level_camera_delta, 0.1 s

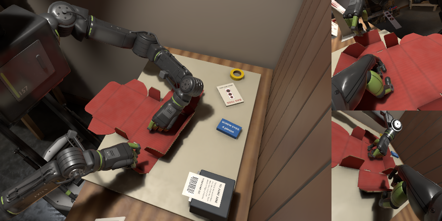R -155 829 388, 18 98 10, 86 -20 47, 24, tips 17 21 105, 16 77 107, 6 43 74, -10 40 66, -21 39 59. L -73 887 576, -35 91 23, 55 0 83, 7, tips 19 -31 103, 18 -63 105, 6 -43 73, -10 -41 65, -21 -39 58. Base. Camera 895, -3 81 58, 100 3 0

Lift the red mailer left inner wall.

R493509487500500500501t501498501i500500500m500500500r500500500l500500500 L498511502501500501505t498503503i499496503m500500499r500500500l500500500 B500500500
